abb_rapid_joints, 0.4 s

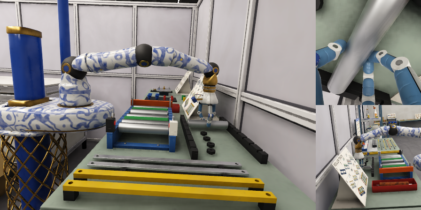R joints 13 75 54 45 -53 77 -68, 697 50 37, 1 1 -100, -1 100 1, 25, tips 0 -46 148, 6 4 147, -7 4 146. Torso joints 569. Base. Camera 486 -872 286, -4 98 -19, 100 5 4
MoveAbsJ [13.5,74.7,54.0,45.3,-52.8,76.9,-68.0], vmax, fine, tool0;
g_MoveTo 24.9;
Set_thumb [0.0,-45.7,148.1];
Set_index [6.3,4.1,146.5];
Set_middle [-7.1,4.1,146.3];
Set_torso [568.9];
Set_base [0.0,0.0,0.0];

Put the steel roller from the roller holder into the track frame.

MoveAbsJ [13.5,74.0,54.1,45.3,-52.5,77.5,-68.1], vmax, fine, tool0;
g_MoveTo 10.3;
Set_thumb [0.0,-26.5,144.5];
Set_index [-1.0,-8.2,139.8];
Set_middle [1.0,-8.2,139.0];
